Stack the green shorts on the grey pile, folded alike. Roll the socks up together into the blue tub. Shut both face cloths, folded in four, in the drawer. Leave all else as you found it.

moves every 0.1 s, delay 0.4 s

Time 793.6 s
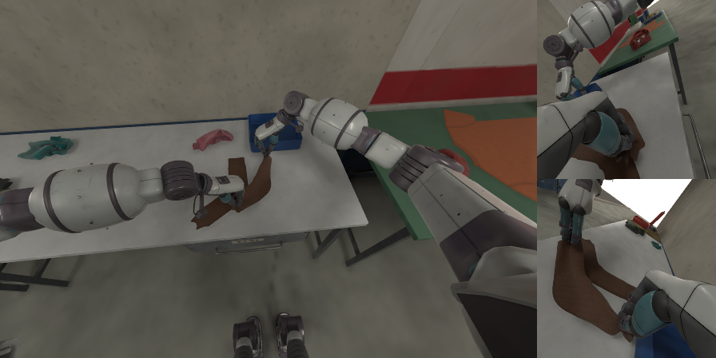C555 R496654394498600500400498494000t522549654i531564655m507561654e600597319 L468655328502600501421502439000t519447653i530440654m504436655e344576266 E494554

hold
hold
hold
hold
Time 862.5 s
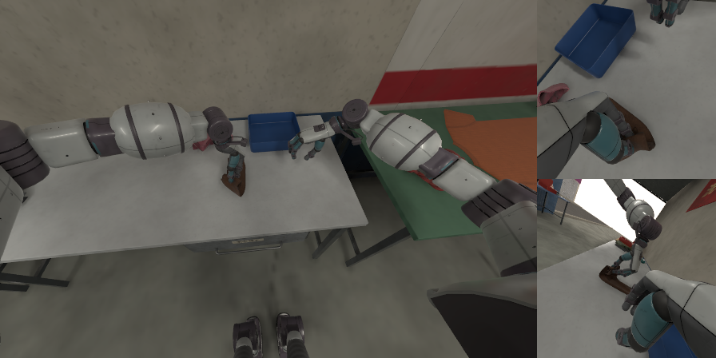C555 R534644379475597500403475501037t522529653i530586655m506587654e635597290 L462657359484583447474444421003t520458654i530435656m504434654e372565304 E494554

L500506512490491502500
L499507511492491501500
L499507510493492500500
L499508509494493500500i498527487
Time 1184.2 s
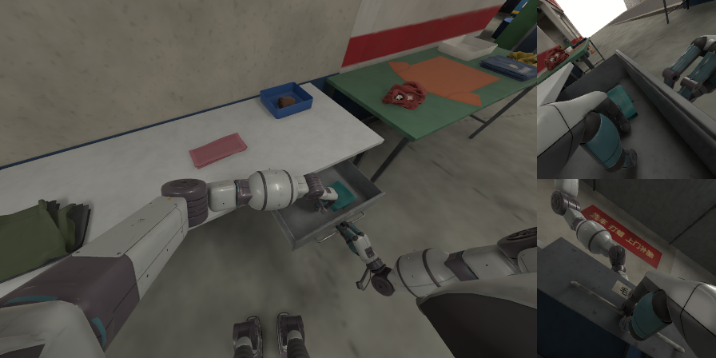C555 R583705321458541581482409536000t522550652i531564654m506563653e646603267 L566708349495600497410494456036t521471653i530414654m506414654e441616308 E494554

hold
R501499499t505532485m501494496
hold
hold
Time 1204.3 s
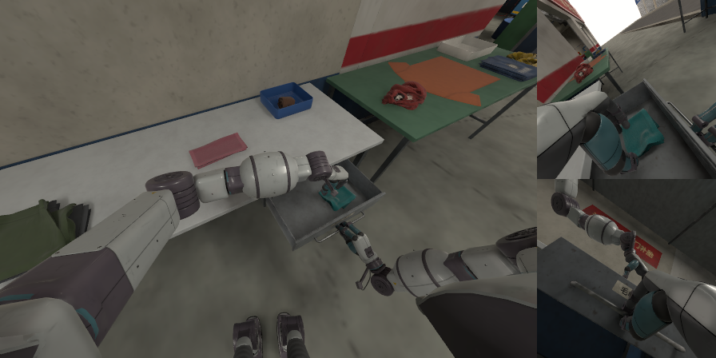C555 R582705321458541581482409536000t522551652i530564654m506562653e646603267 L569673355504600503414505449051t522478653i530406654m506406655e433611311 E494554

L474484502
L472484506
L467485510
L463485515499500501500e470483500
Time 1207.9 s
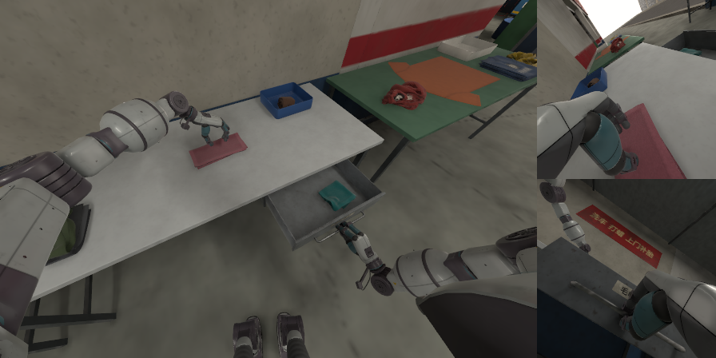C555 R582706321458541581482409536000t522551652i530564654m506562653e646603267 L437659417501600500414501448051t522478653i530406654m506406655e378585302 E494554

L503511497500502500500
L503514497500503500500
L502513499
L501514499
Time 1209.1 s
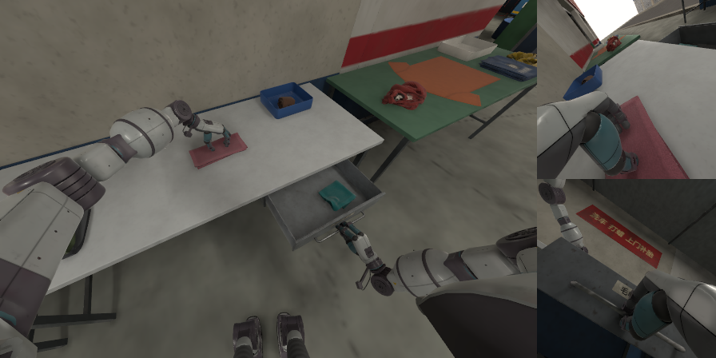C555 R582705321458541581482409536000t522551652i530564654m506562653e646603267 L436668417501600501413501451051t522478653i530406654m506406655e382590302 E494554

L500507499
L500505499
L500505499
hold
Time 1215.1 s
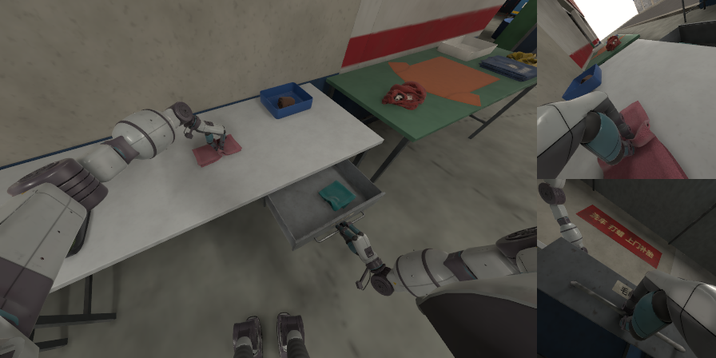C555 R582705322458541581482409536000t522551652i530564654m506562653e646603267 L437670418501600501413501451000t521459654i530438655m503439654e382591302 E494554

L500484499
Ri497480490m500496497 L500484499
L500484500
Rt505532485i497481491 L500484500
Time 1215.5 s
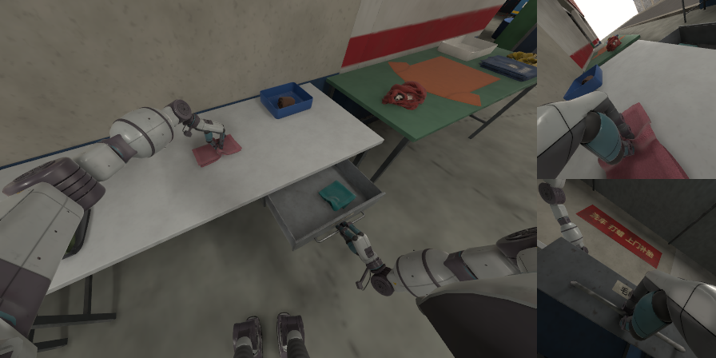C555 R582705321458541581482409536000t522551652i530564654m506562653e646603267 L436668417501600501413501451000t521458654i530438655m503439654e381590302 E494554

Ri496484493 L500483499500500499500
Ri497481492 L500482499e494490500
Ri498478490 L500480499
L501478499
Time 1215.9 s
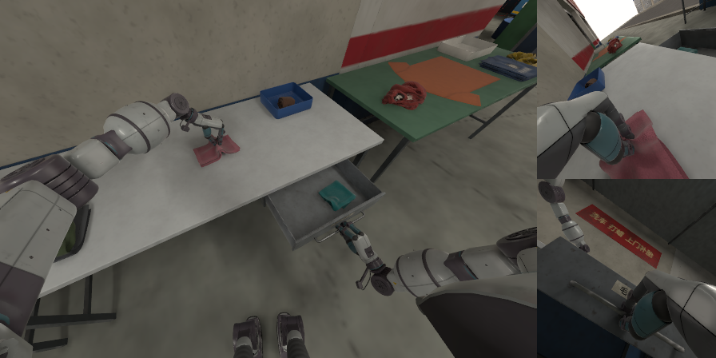C555 R583705322459541581482409536000t523551652i533563654m506562652e646603267 L436661418501600501413501451000t521458654i530438655m503440654e379587302 E494554

Rt508532485i501474487m501496498 L501478499
Ri499477489 L501476499
L501476499
Rt506532485m500495497 L503477498
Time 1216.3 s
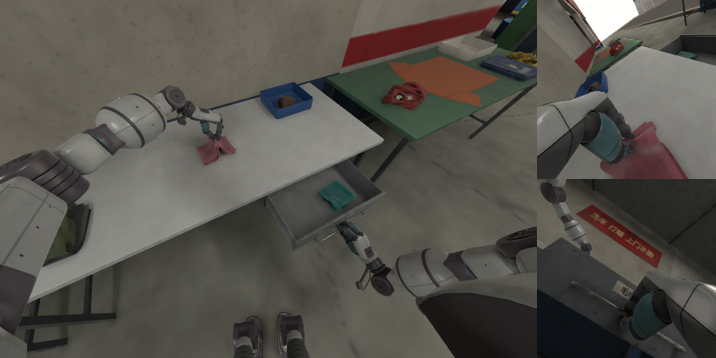C555 R582705321458541581482409536000t520551652i527563654m505562652e646603267 L436652418502600501413502451000t521458654i530438655m503440654e376583302 E494554

L505479496
L509479495e495489500
L515480492e495489500
Rm501496498 L522481489e496491500
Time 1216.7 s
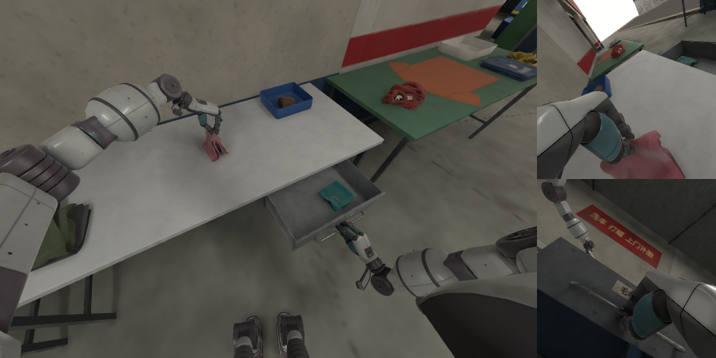C555 R582705321458541581482409536000t522551652i530563654m506562652e646603267 L437642417502600501413502451000t521458654i530438655m503440654e374580301 E494554

L526488487
L528491488
L529496487
Rm500495497 L529499487500501499500
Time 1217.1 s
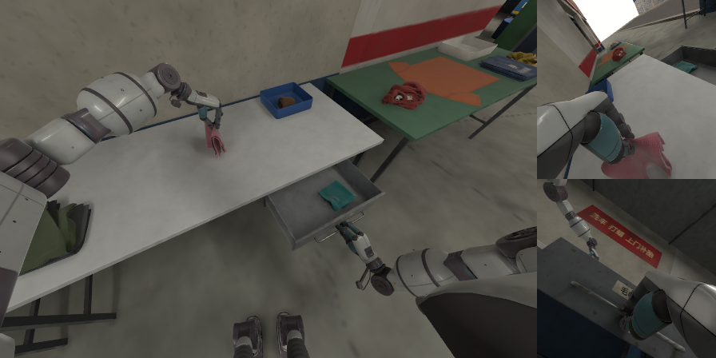C555 R582706322458541581482409536000t521551652i530563654m506562652e646603267 L441633415502600501413502451000t521458654i530438655m503440654e372575301 E494554

L530500486
L531500487e503500503
L532499487500500499500e504498504
L533499486
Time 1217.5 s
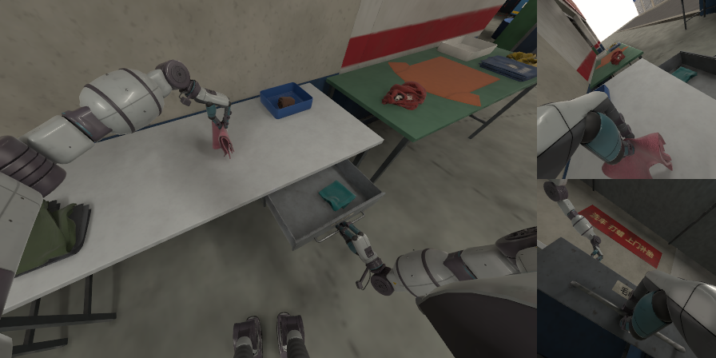C555 R582706322458541581482409536000t521551652i530563654m506562653e646603267 L452629410502600501413502451000t521458654i530438655m503440654e371574301 E494554

L534499485
L535500485501501499500
L536500486
L534500487
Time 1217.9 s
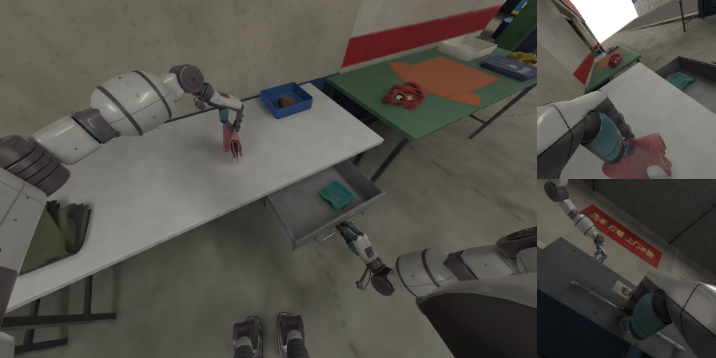C555 R582705321458541581482409536000t521551652i530563654m506562652e646603267 L466629404502600501413503452000t521458654i530438655m503440654e373575303 E494554

L521499491
Le501497502
L499500500500500499500
Rt506532485m500496498 L499500500
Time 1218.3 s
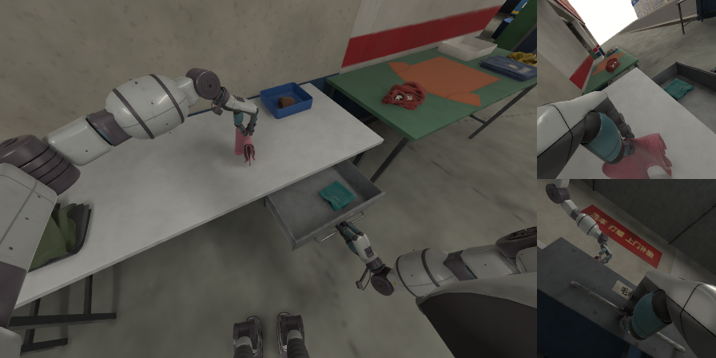C555 R582706322458541581482409536000t521551652i530563654m506562652e646603267 L481629398503600502412504452000t521458654i530438655m503439654e377576305 E494554

hold
L511499495
L526499490
L535500486
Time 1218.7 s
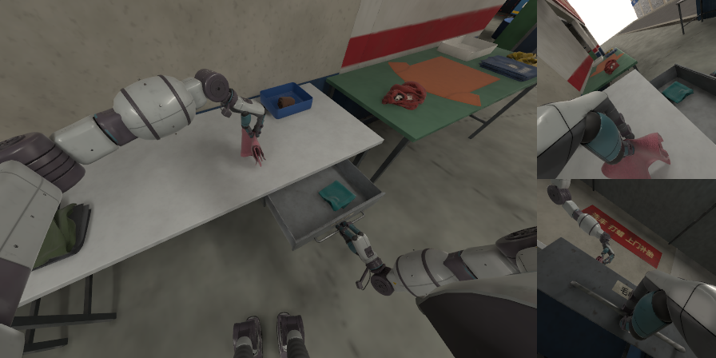C555 R582706322458541581482409536000t521551652i530563654m506562652e646603267 L486629396504600502412504452000t521458654i530438655m503439654e378576306 E494554

Rm501497498 L536500485
L535500484501501499500e513501509
L533500485
L533500485
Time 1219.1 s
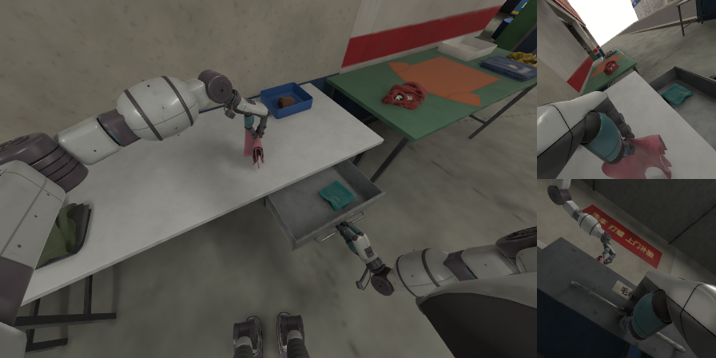C555 R583706322458541581482409536000t521551652i530563654m505562653e646603267 L491629393504600502412505452000t521458654i530438655m503439654e380577307 E494554

L533500485500500499500
L533500485
L531501485
L530501486501500499500
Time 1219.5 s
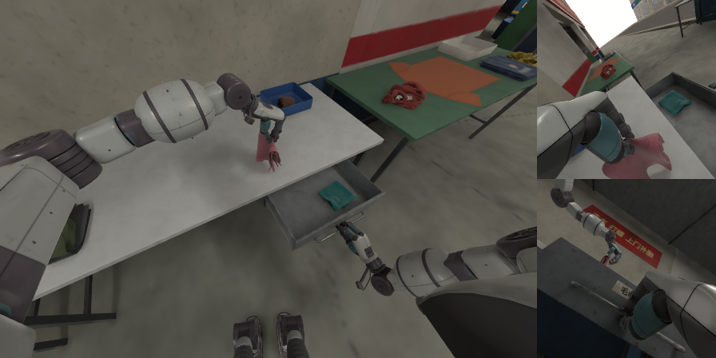C555 R582705321458541581482409536000t521551652i530563654m506562652e646603267 L506629387505600503412505453000t521458654i530438655m503439654e386577311 E494554

L529501486e516502507
L529501486
L528500487
L526502487500501499500
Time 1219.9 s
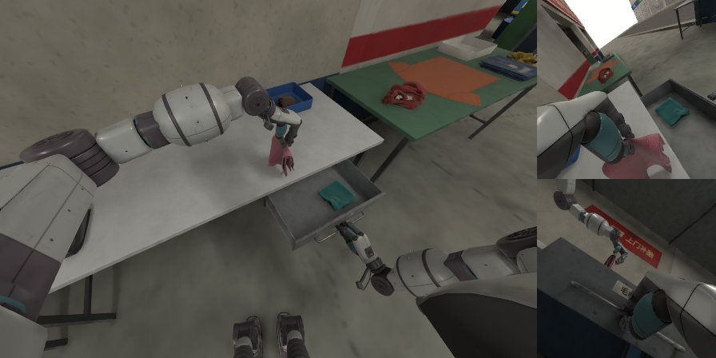C555 R582705321458541581482409536000t521551652i530563654m506562652e646603267 L518629381505600502412506453000t521458654i530438655m503439654e393580314 E494554

L524501488
L523501488
L523501488
L522502488501500499500
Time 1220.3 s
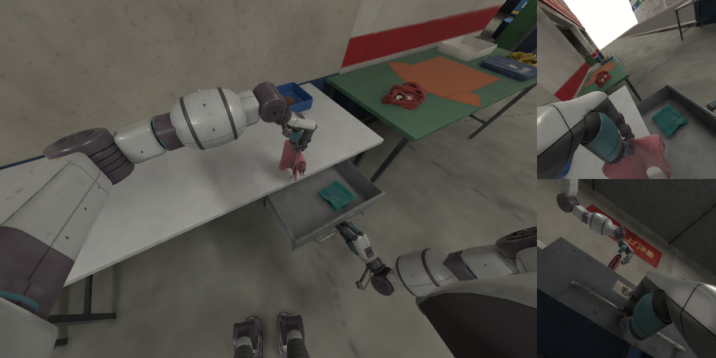C555 R582706322458541581482409536000t521551652i530564654m506562652e646603267 L532630375506600503412507453000t521458654i530438655m503439654e400581317 E494554

L520502489e513502504
L519502489
L518501490
L517502490
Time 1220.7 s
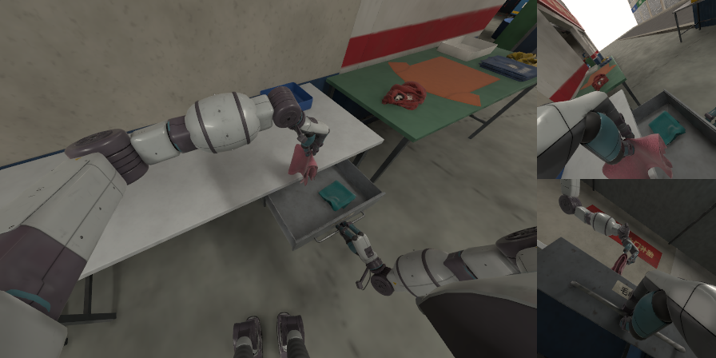C555 R582706321458541581482409536000t521551652i530563654m506562652e646603267 L543630370507600503412507454000t521458654i530438655m503439654e407584319 E494554

L515502491
L514503491501500499500
L514504491
L513506492
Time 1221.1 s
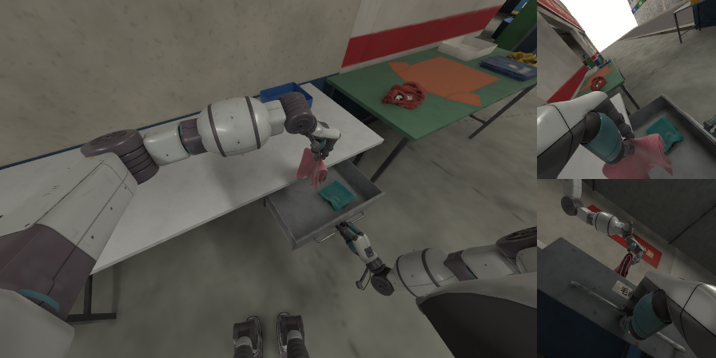C555 R582706321458541581482409536000t521551652i530563654m506562652e646603267 L551631365507600504412508454000t521458654i530438655m503439654e413585321 E494554

L512507492
L512507491500501499500
L511507492
L510507492
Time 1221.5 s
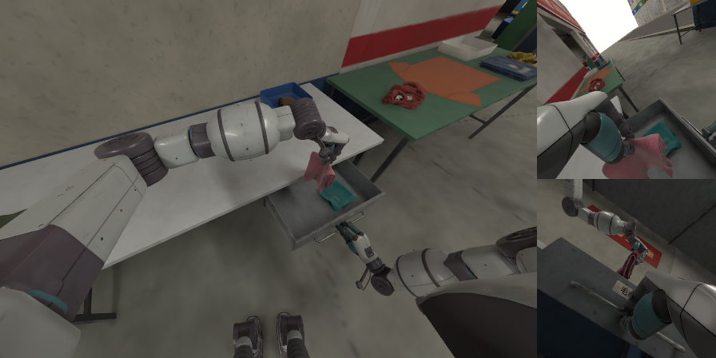C555 R582706321458541581482409536000t521551652i530563654m506562652e646603267 L557632361508600505412509454000t521458654i530438655m503439654e418587321 E494554

L510507492
L508505494
hold
hold
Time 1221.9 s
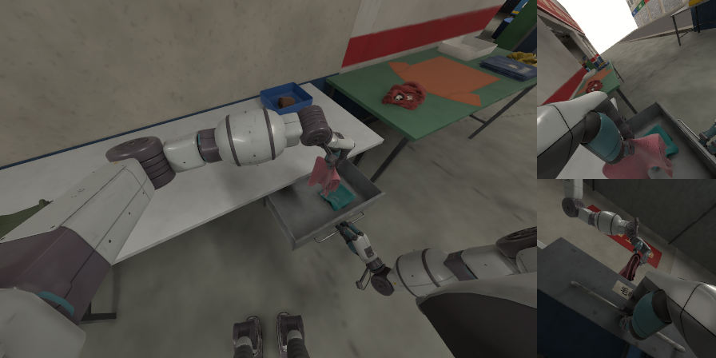C555 R582706321458541581482409536000t521551652i530563654m506562652e646603267 L563635358509599504412510454000t521458654i530438655m503439654e422590321 E494554

hold
hold
hold
hold
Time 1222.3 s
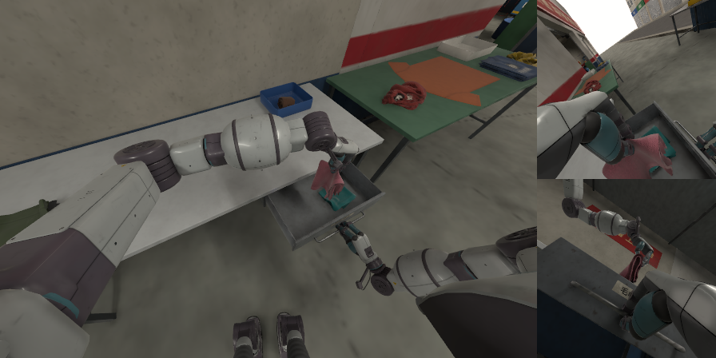C555 R582706321458541581482409536000t521551652i530563654m506562652e646603267 L566638355509599505412510454000t521458654i530438655m503439654e424592320 E494554

hold
hold
hold
hold
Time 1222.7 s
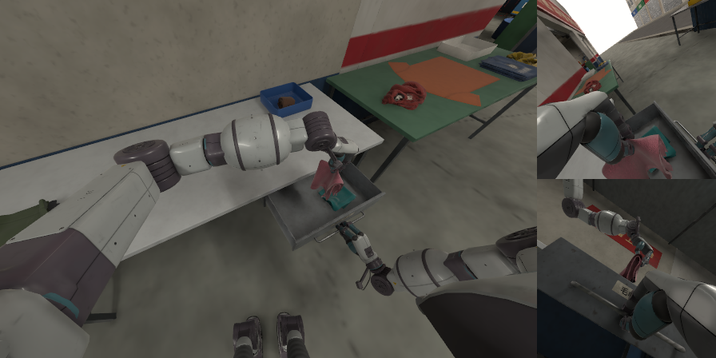C555 R582706321458541581482409536000t521551652i530563654m506562652e646603267 L566638355509599505412510454000t521458654i530438655m503439654e424592320 E494554

hold
hold
hold
hold
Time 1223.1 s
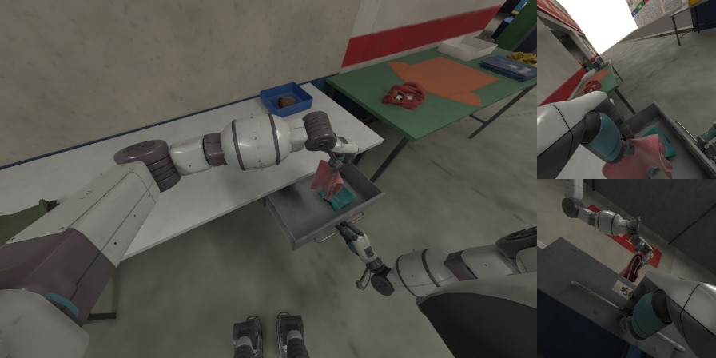C555 R582706321458541581482409536000t521551652i530563654m506562652e646603267 L566638355509599505412510454000t521458654i530438655m503439654e424592320 E494554

hold
hold
hold
hold
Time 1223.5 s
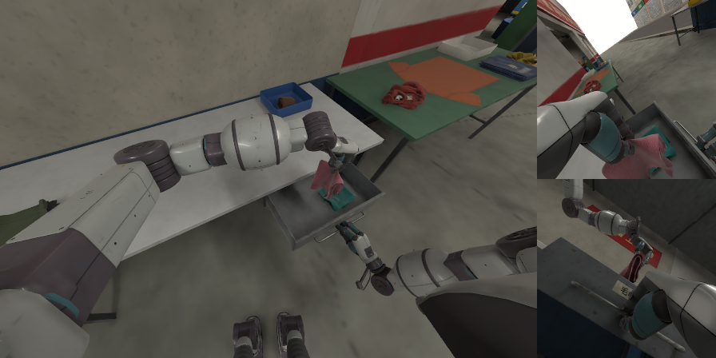C555 R582706321458541581482409536000t521551652i530563654m506562652e646603267 L566638355509599505412510454000t521458654i530438655m503439654e424592320 E494554

hold
Rt505532485m500496498
hold
hold
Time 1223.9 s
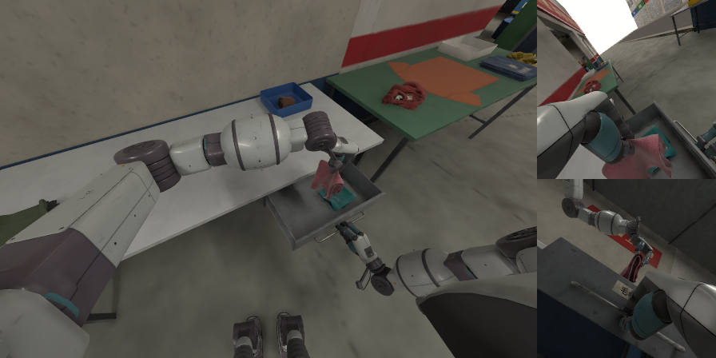C555 R582706321458541581482409536000t521551652i530563654m506562652e646603267 L566638355509599505412510454000t521458654i530438655m503439654e424592320 E494554

hold
hold
hold
hold
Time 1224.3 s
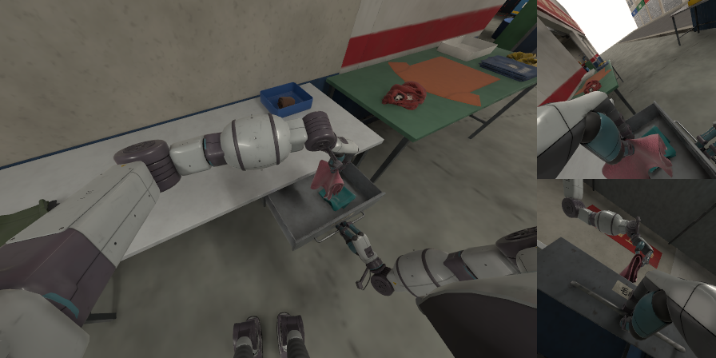C555 R582706321458541581482409536000t521551652i530563654m505562653e646603267 L566638355509599505412510454000t521458654i530438655m503439654e424592320 E494554

hold
hold
hold
hold
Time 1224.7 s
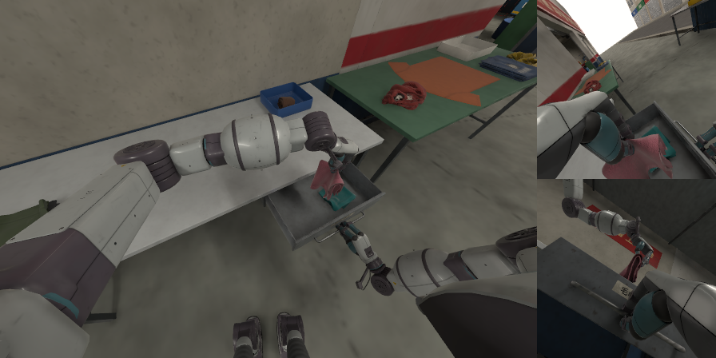C555 R582706321458541581482409536000t521551652i530563654m505562653e646603267 L566638355509599505412510454000t521458654i530438655m503439654e424592320 E494554

hold
hold
hold
hold
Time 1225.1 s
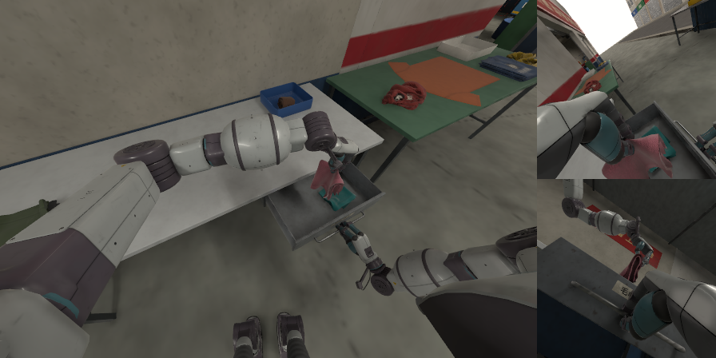C555 R582706321458541581482409536000t521551652i530563654m505562653e646603267 L566638355509599505412510454000t521458654i530438655m503439654e424592320 E494554

hold
hold
L502502501501499499500
L503506502501499498500
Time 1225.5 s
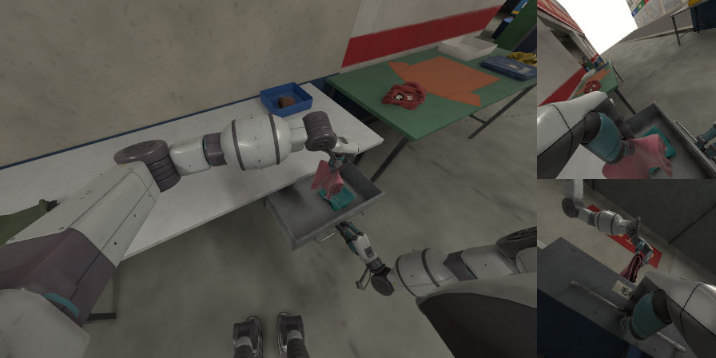C555 R582706321458541581482409536000t521551652i530563654m505562653e646603267 L566638355509599505412510454000t521458654i530438655m503439654e424592320 E494554

L504508502501500497500m504512493
L504507502502500497500e500505498
L504508502502500497500m502513493
Rt505532485m501497499 L504509502502500497500t505460482
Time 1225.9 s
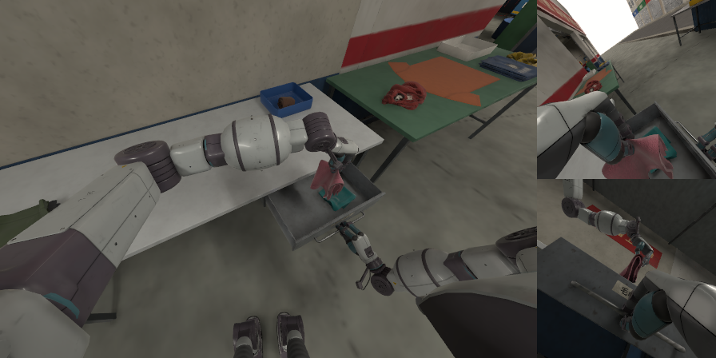C555 R582706321458541581482409536000t521551652i530563654m505562653e646603267 L566638356510599505412511454000t521458654i530438655m503439654e424593320 E494554

L504510501502500497500
L504510502502500497500
Rm500496498 L504511502502500497500
L504513501502500496500
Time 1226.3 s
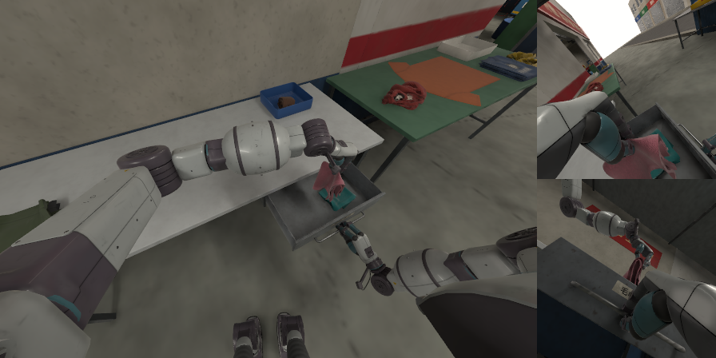C555 R582705321458541581482409536000t521551652i530563654m505562653e646603267 L568642357514599507413516454000t522458654i530438655m510438655e424595319 E494554

L504514500502500495500
L503514501503500495500
L502516501503500496500
L502517500503500496500
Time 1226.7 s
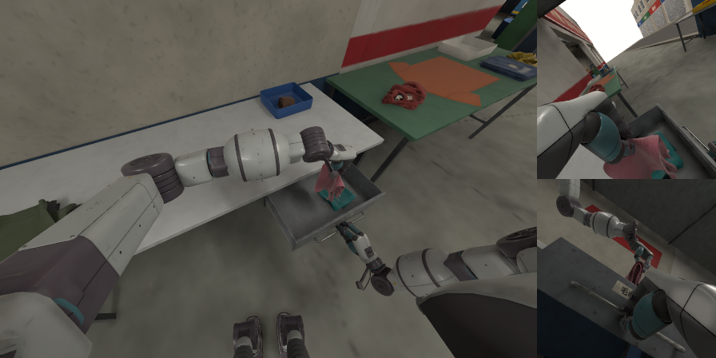C555 R582705321458541581482409536000t521551652i530563654m506562653e646603267 L570646358518598510413521455000t522458654i530438655m510438655e425600316 E494554

L502518499502500495500
L502519499502500495500
L501520499503500496500e498515488
L500521498503500496500e498515488
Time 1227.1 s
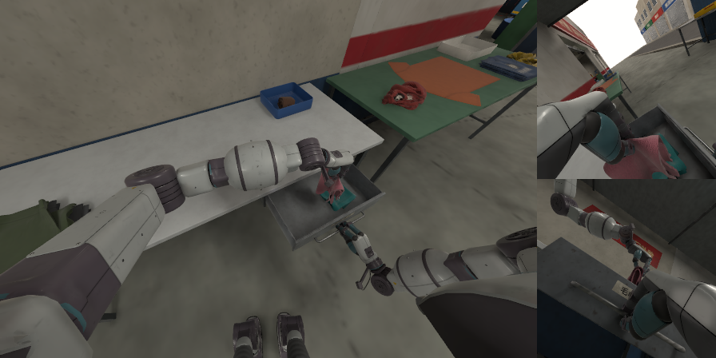C555 R582705321458541581482409536000t521551652i530563654m506562653e646603267 L571653358525596513415528455000t522458654i530438655m510438655e424607312 E494554

L499521498502500495500
L496522497502500496500
L492519496502500497500
L489517494501500497500
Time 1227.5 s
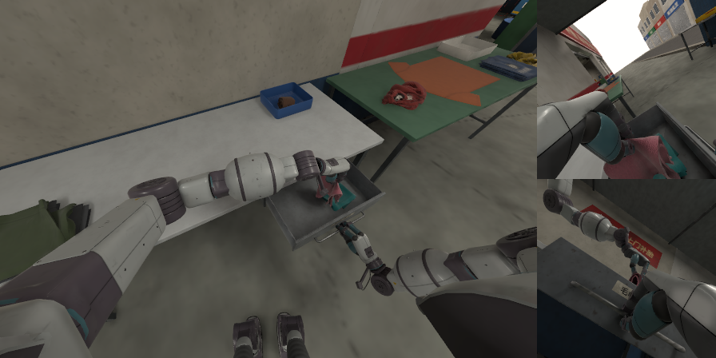C555 R582705321458541581482409536000t521551652i530563654m506562653e646603267 L572660358530594516417534456000t522458654i530438655m510438655e423614307 E494554

L487513493
L485511492
L484509492
L484507490
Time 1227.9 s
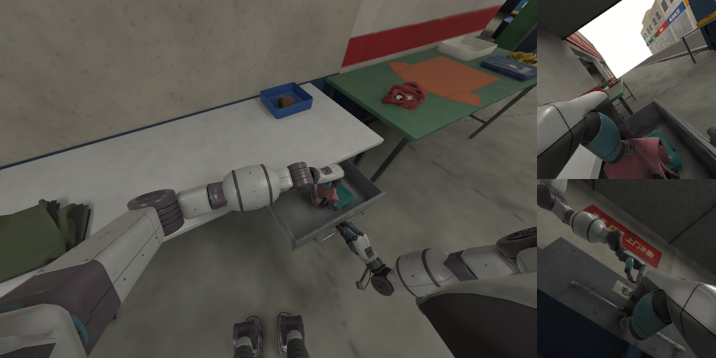C555 R582705321458541581482409536000t521551652i530563654m506562653e646603267 L570670357535592519419540457000t522458654i530438655m510438655e421620301 E494554

L484505491500500501500
L485505492
L486504492
L486504492499500501500
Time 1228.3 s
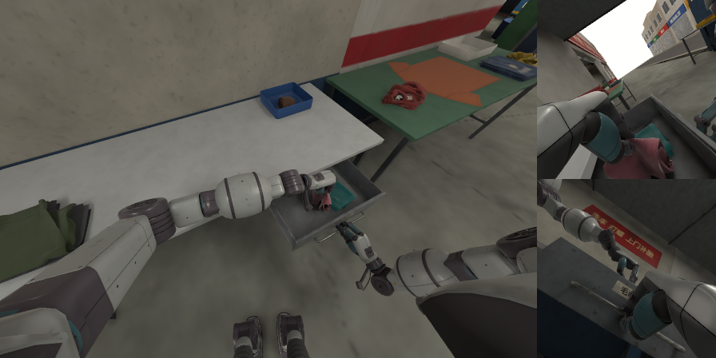C555 R582705321458541581482409536000t521551652i530563654m506562653e646603267 L564675353537591519419541457000t522458654i530438655m510438655e415623296 E494554

L488503493
L489504494499500501500
L489504494499500502500
L490503495
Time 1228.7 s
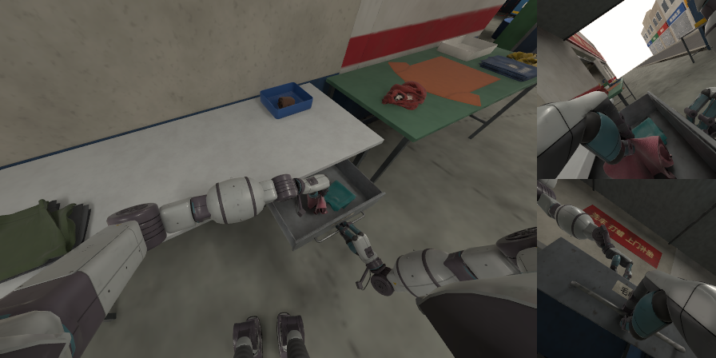C555 R582705321458541581482409536000t521551652i530563654m506562653e646603267 L557677350535592519419540457000t522458654i530438655m510438655e409625293 E494554

L491503495499500501500
L492503495499500501500e493495501
L493502496e493494502
L493502497500501501500e494496500
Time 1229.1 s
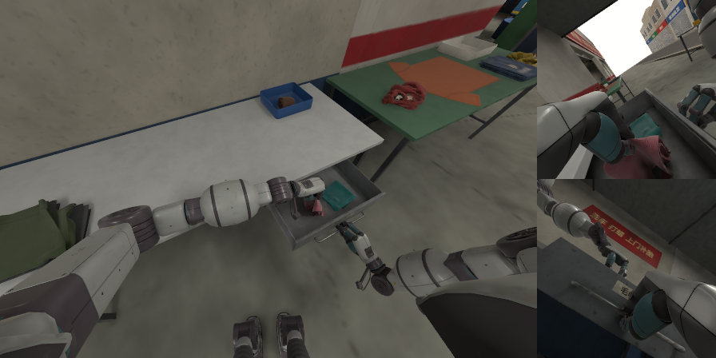C555 R582705321458541581482409536000t521551652i530563654m506562653e646603267 L552678347533593518418538456000t522458654i530438655m510438655e405624291 E494554

L493503496499501502500e495499498
L494502496e495499499
L496502497e497499500
Le499499500
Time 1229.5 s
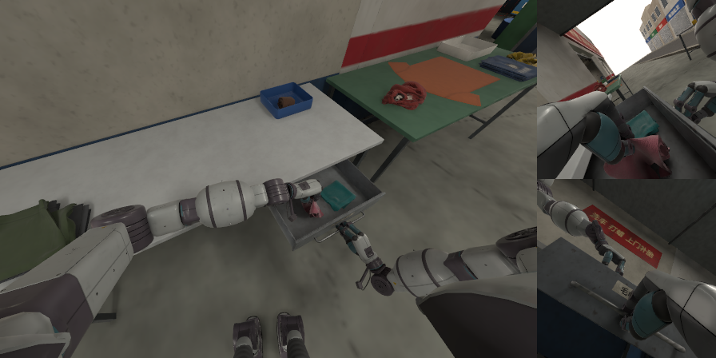C555 R582705321458541581482409536000t521551652i530563654m506562653e646603267 L549679345532593517418536456000t522458654i530438655m510438655e402623290 E494554

hold
hold
L500497499499500502500t504462484i498525488m497513493
L499494499499500503500t503469488i498520491m497511494
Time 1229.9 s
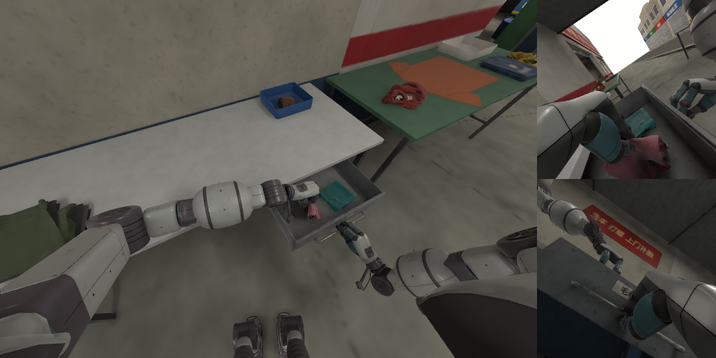C555 R582705321458541581482409536000t521551652i530563654m506562653e646603267 L547680344531594516417535456000t522458654i530438655m510438655e400622290 E494554

L498491499498500504500t502475492i499516494m497508496
L498490499497500505500t502481494i499513495m499507496
L498486499496500507500t501483495i498510496m500506497
L497486497496500508500t501484496i497508497m501504498
